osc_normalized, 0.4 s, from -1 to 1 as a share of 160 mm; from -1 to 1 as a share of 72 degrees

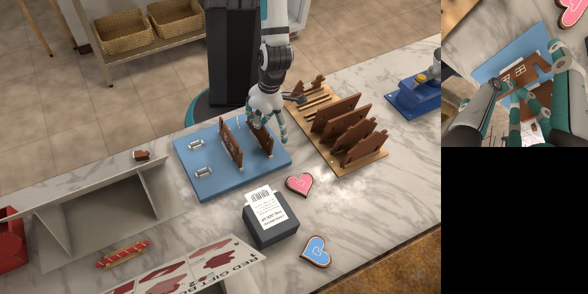R 641 51 122, 3 -6 -100, 44 -89 7, 6, tips 0 -10 146, 89 -29 145, 6 10 147, -6 9 148, -96 -31 143. Base. Camera 1266 -59 927, -55 -1 -83, 0 100 -2

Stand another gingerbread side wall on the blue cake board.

[0.002, 0.000, -0.002, 0.000, 0.000, 0.000, 0.87, 0.000, -0.033, -0.002, 0.015, -0.002, -0.006, 0.016, 0.022, -0.001, -0.015, 0.022, -0.001, 0.000, 0.000, 0.000, 0.000, 0.000, 0.000]
